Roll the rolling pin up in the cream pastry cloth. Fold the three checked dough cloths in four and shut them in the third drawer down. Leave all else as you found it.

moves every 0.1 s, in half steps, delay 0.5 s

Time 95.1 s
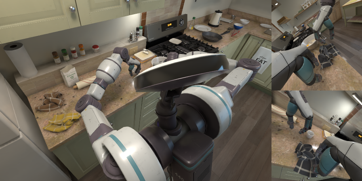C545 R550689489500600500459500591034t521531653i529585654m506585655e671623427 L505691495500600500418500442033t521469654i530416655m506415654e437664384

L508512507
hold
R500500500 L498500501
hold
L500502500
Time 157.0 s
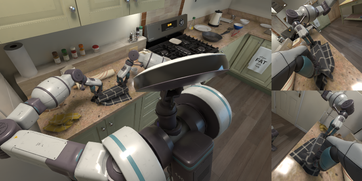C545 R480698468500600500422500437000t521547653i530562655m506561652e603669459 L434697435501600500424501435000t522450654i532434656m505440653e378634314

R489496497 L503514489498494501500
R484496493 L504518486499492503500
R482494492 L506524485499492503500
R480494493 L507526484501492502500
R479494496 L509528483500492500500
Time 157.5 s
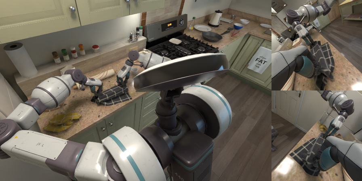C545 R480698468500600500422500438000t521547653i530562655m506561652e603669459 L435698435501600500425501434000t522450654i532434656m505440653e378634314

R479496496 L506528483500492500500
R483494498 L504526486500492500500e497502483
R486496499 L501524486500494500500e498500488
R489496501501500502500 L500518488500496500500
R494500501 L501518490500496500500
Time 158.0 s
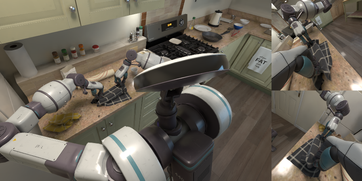C545 R476697467500600500422500438000t521547653i530562655m506560652e599670459 L436703432500600500429500430000t522450654i532434656m505440653e378635312

hold
L499504498
hold
R500500500
hold
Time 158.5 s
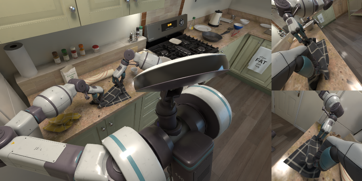C545 R472696466500600500422500437000t521547653i530562655m506560652e595670460 L437709428500600499433499426000t522450654i532434656m505440653e377636308

Lt503470487i497519491m501504497
Lt501493495i498501497m500490500
R500500500 Lt500516499i498484499m500478502
Lt499522500i498481501m500482501
Lt500526501i499479500m500482501
Lt500513500i500490500
Lt500503500i500498499
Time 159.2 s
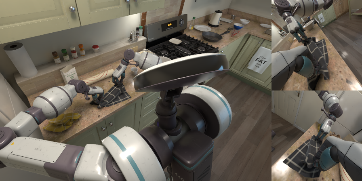C545 R472696466500600501422500437000t521547653i530562655m506560652e595670460 L437710428499600500434500425000t522449654i531432655m506438653e377636307

hold
hold
hold
hold
hold
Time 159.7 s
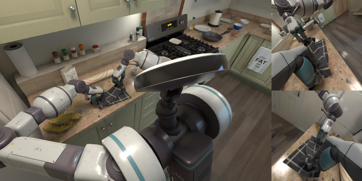C545 R472696466500600501422500437000t521547653i530562655m506560652e595670460 L437710428499600500434500425039t522473653i530412655m506413654e377636307

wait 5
R499498503 L499490498500496500500
R498494505 L497478495500492500500
R499490507 L492466491500488500500
R499490510 L490460487500486500500
R497490511 L489458485500482500500
R495492512 L490462483500478500500e495472471
R496494514 L487468482500476500500e496472468
R496494514 L488470479500474500500
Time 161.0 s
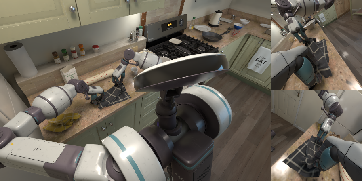C545 R471695467500600501422500437000t521547653i530562655m506560652e594670460 L436708427499600500436499423038t521471653i530413655m506413654e377635306

R496496514 L487474477500472500500
R493498513 L487478477500474500500
R493496513 L488482479500476500500
R494496510 L489488481500478500500
R498498508 L491494484500482500500
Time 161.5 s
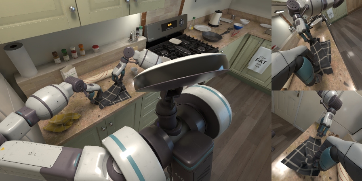C545 R471693470500600500422500437000t521547653i530562655m506560652e592668461 L433697423499600500452500412038t521471653i530413655m506413654e375628297

R497500506 L493496488500488500500
L496498493500494500500
L499500498
hold
hold
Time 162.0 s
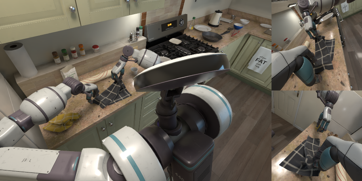C545 R469692473500600500422500437000t521547653i530562655m506560652e590667461 L430693418500600500471500404038t521471653i530413655m506413654e375626291

R499500507
R497500515
R494500522
R492500527
R490500531
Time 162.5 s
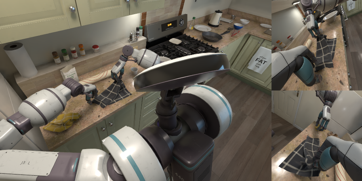C545 R469692474500600501422500437000t521547653i530562655m506560652e590667461 L430692416500600500477500403038t521471653i530413655m506413654e375626288

R489500534
R489500534
R491502533
R489508529e484492504
R488516527
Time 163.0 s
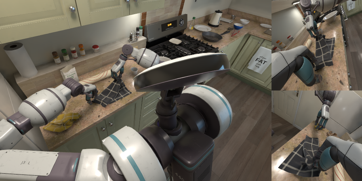C545 R468692479500600500422500437000t521547653i530562655m506560652e587667462 L430692416500600500477500403038t521471653i530413655m506413654e375626288

R490522527
R490526524
R491530521
R492530518
R493524513
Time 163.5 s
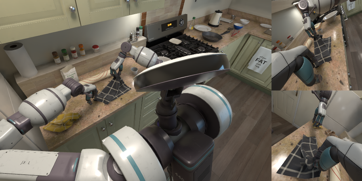C545 R465693486500600500422500437000t521547653i530562655m506560652e582665463 L430692416500600500477500403038t521471653i530413655m506413654e375626288

R496518509
R498510504
hold
hold
hold
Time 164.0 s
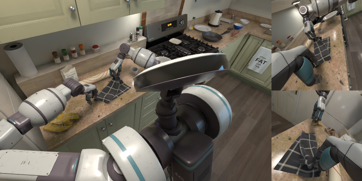C545 R463700492500600500422500437000t521547653i530562655m506560652e578666462 L430692416500600500477500403038t521471653i530413655m506413654e375627288

Rt503526489i498484493m500499499
Rt501506496i499503499m500511501
Rt501490500i500516501m500519502
Rt502487500i502519500m500520502
Rt501484502i501520500
Rt500492501i500508499m500505501
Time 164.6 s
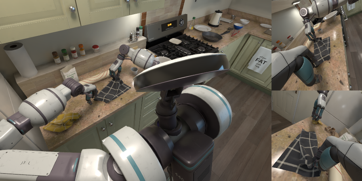C545 R462702494500600501422500437000t521547653i530562655m506561652e577667462 L430692416500600500477500403038t521471653i530413655m506413654e375627288

Rt500498500
Rt500501500i500498500
hold
hold
hold
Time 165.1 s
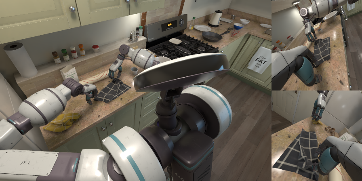C545 R462702494500600501422500437030t521533653i530584655m506582654e577667462 L430692416500600500477500403038t521471653i530413655m506413654e375627288

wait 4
R504490500500504500500
R510480497500508500500
R516468496500510500500
R523466492498514501500
R528472489498518501500
R535486485500520500500
R539496480500524500500e568498494
R544500475498526501500
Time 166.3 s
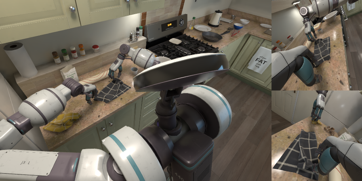C545 R463699493500600501420500440028t522534653i530582655m506582655e580666462 L429692416500600500477500403038t521471653i530413655m506413654e375627288

R549504472498526501500
R551508469498526501500
R549508468500526500500
R543510471500526500500
R535512476498524501500
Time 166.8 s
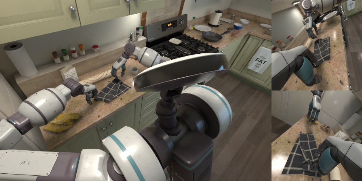C545 R472694490500600501410500456028t522534653i530582655m506582655e596666461 L429692416500600500477500403038t521471653i530413655m506413654e375626288

R529518482498524501500
R520528486499520498500
R515536489499516498500
R508534493500512500500
R505526497500510500500
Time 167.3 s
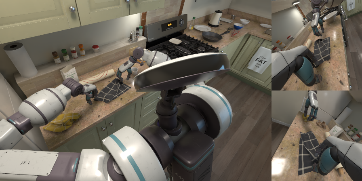C545 R484697482500600501402500479028t522534653i530582655m506582655e615666456 L430692416500600500477500403038t521471653i530413655m506413654e375626288

R502514496
R502506499
hold
hold
R498504501
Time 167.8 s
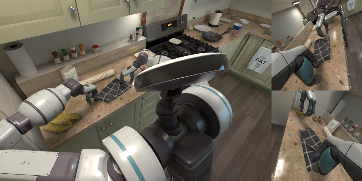C545 R488703479500600500400500493028t522534653i530582655m506582655e621667454 L430692416500600500477500403038t521471653i530413655m506413654e375626288

R498510501
R498518501
R498522501e503502498
R498524501e503502498
R498522501
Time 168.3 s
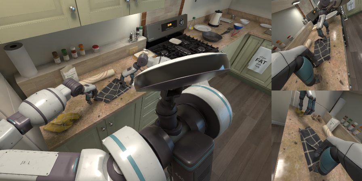C545 R488705479500600500400500495028t522534653i530582655m506582655e622668453 L430692416500600500477500403038t521471653i530413655m506413654e375626288

R498520501
R498514501
hold
R500502500
hold
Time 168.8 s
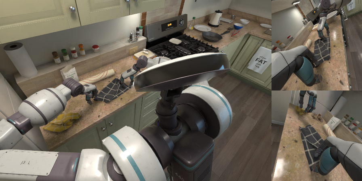C545 R488711479500600500400500495028t522534653i530582655m506582655e622669453 L430692416500600500477500403038t521471653i530413655m506413654e375626288

hold
R500502500
R500504500
R500506500
R500506500
R500506500
R500506500
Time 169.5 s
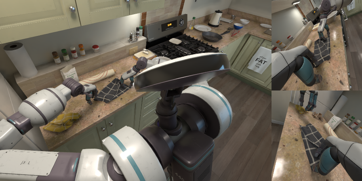C545 R488713479500600500400500495028t522534653i530582655m506582655e622670452 L430692416500600500477500403038t521471653i530413655m506413654e375626288

R500506500
R500508500
hold
hold
Rt500502500i500499500m500498500
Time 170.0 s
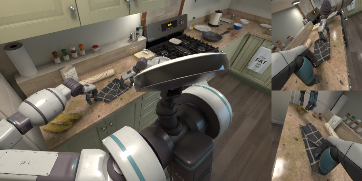C545 R488714479500600500400500495028t522534653i530582655m506582655e622671452 L430692416500600500477500403038t521471653i530413655m506413654e375626288

Rt500505500i500495500m500495500
Rm500495500
R500506500t500505500i500495500m500495500
Rt500505500i500495500m500495500
Rt500505500i500495500m500495500
Rt500505500i500495500m500495500
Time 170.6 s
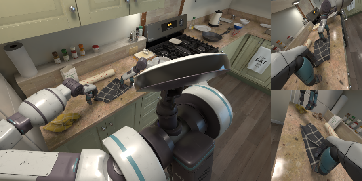C545 R488714479500600500400500495027t521534653i530582654m506581655e622671452 L430692416500600500477500403038t521471653i530413655m506413654e375626288

Rt500505500i500495500m500495500
Rt500506500i500495500m500495500
Rt500506500i500495500m500495500
R500504500t500506500i500494500m500494500
R500506500t500506500i500494500m500494500
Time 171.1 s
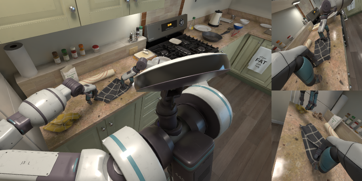C545 R488714479500600500400500495011t521542654i530573655m506572655e621671452 L430692416500600500477500403038t521471653i530413655m506413654e375626288

Rt501507499i500494499m500494499
Rt501505499i500496499m500499499
Rt502516494i499490496m501495497
Rt503528488i499483492m501491495
Rt505536483i498477489m501488494
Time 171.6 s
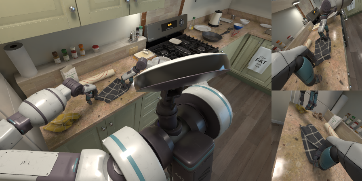C545 R488714479500600500400500495000t521549654i530566655m506564655e621671452 L430692416500600500477500403038t521471653i530413655m506413654e375626288

hold
hold
hold
R500506500i497478489
hold
hold
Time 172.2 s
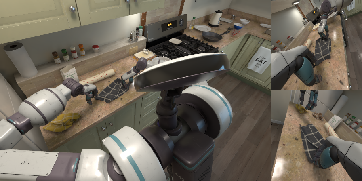C545 R488714479500600500400500495000t520554652i532562654m506559653e621671452 L430692416500600500477500403038t521471653i530413655m506413654e375626288

hold
hold
R501508502
hold
R501506502
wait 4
R498494501 L500500500
R496480498 L497498499
R491458496 L495494496
R490442494 L496492493
R488430491 L497492490
R485424490 L495494491
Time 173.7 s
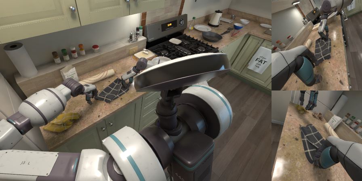C545 R488714479500600500400500495000t520554652i530563655m506559653e622671452 L430692416500600500477500403038t521471653i530413655m506413654e375626288

R483424491 L495494491500498500500
R483424491501500502500t502497501i500501500m500505502 L495494491
R482424489501502502500 L494494490
R480424486499502503500t501497501i500501500 L492494491500498500500
R478424485499502503500t501505498i499496498m500501500e475476517 L491496489
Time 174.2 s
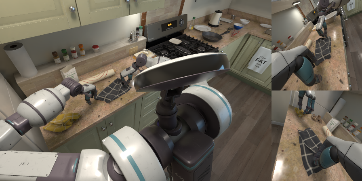C545 R485701478500600500400500495000t520555652i530563655m506559653e618667455 L429691415500600500477500403038t521471653i530413655m506413654e375626286

R475426484500504504500e475474517 L492496486500498500500
R475426484500504504500t502504498i500497499 L492496486500498500500e500492484
R474428483500504504500t502501500i500498500m500500499 L492496486500498500500e500492479
R472426484t501501500 L492498486499498498500
R472426484500504504500i500498499 L491496484500496500500
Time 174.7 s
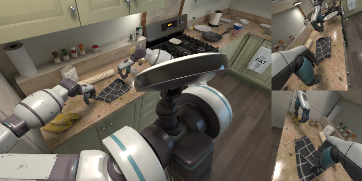C545 R481683475499600500400499496000t520552653i530565655m506563654e614663458 L427689413500600500478500402038t521471653i530413655m506413654e375625284

R474430483t501501499i500499499 L491500484
R475428484498504505500 L492496486500498500500
R479424487t501502499m500499500 L490494487500498500500
R480426486500502504500i500498499 L492496486
R483422487501504506500 L493496488500498500500
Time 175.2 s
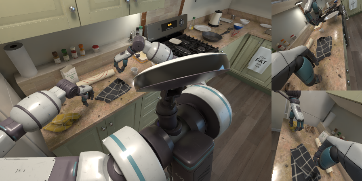C545 R474663471495600501400495499000t520552653i530565655m506564654e606656462 L425688409500600500480500402038t521471653i530413655m506413654e375624279

R484424488499504507500 L495496487
R485424490499504507500 L495494487500496500500
R487424489500504509500e478464510 L494494490
R487422489500506509500 L494494490
R490424490500506509500 L494496490500498500500
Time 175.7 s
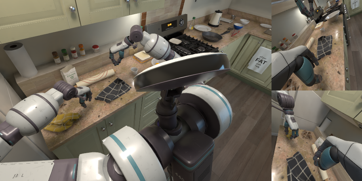C545 R468644467491600501400491502000t520552652i531565655m506564654e596650466 L423687405500600500482500402038t521471653i530413655m506413654e375624274

R491426492501504506500 L494494490
R492436493501502506500i500499500 L495496491499498498500
R493450495500502504500 L496496493
R496466498500502504500 L498498497500498500500
R499482498
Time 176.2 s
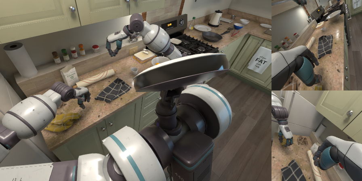C545 R464622464484599501402484507000t520552652i531565654m506563654e588640469 L421686402500600500484500401038t521471653i530413655m506413654e376624270

R500494500 L502500499
Le501492502
hold
hold
R505514502
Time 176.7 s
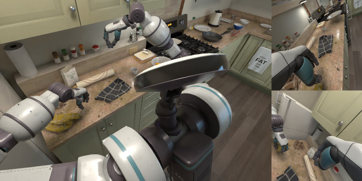C545 R462608462479598502403479509000t520552652i531565655m506563654e584635469 L420685400500600500486500401038t521471653i530413655m506413654e376624268

R510528506499500498500t501495501i500505501m500506501
R518546511500498496500t501482501i500518502m500513501
R524558514500496496500t501477501i500521501m499528503
R528570516500496496500t500478500i499520499m500520500
R529576518499496494500m500513499
